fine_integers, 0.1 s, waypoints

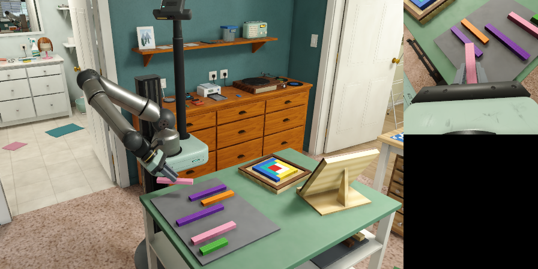R 339 -101 97, 43 57 -71, 80 -60 0, 23. Base. Camera 1396 -595 783, -79 47 -40, 52 86 -2
33945,-10103,9662,-23468,-11712,-9770,2296,0,0,0

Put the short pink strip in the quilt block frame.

35462,-7591,9851,-23076,-12167,-9700,1196,-5,-71,0
